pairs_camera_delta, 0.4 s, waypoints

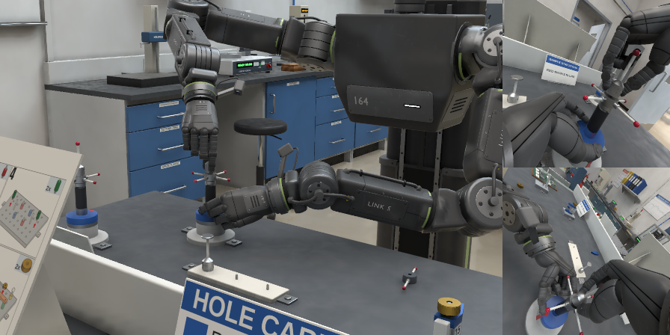R -77 -4 1171, -1 97 23, 11 23 -97, 3, tips 9 28 104, 17 50 106, 5 38 58, -9 34 52, -18 34 47. L -69 74 1189, -64 24 73, 72 -14 68, 24, tips 13 -14 104, 13 -64 105, 5 -37 62, -8 -34 56, -18 -33 50. Base. Camera 416, 1 -97 -24

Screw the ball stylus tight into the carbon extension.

R: position x=-1 y=+0 z=+0 rotation rx=+0.3 ry=-0.4 rz=-0.4 grip=+2 thumb thumb_x=+6 thumb_y=-5 thumb_z=+0 index index_x=-4 index_y=+4 index_z=+0 middle middle_x=+0 middle_y=+0 middle_z=-1 ring ring_x=+0 ring_y=+0 ring_z=-1 little little_x=+1 little_y=+0 little_z=-1 | L: position x=-1 y=+11 z=+2 rotation rx=+0.7 ry=+0.1 rz=-2.5 grip=+7 thumb thumb_x=-1 thumb_y=+1 thumb_z=+0 index index_x=-8 index_y=-12 index_z=+0 middle middle_x=+0 middle_y=+0 middle_z=+1 ring ring_x=+0 ring_y=+1 ring_z=+0 little little_x=+0 little_y=+0 little_z=+0 | base forward=+0 left=+0 turn_left=+0.0
